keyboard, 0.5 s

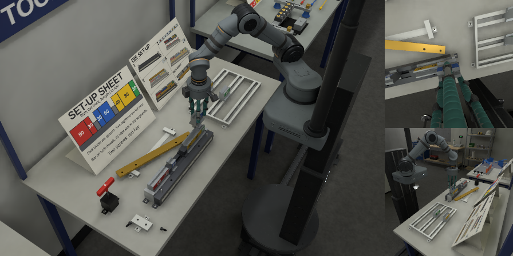R 32 1286 1275, 1 100 0, 3 0 100, 44. Base. Camera 2295, 0 73 68, 100 0 0

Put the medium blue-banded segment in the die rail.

> a61 r3 s121 x10
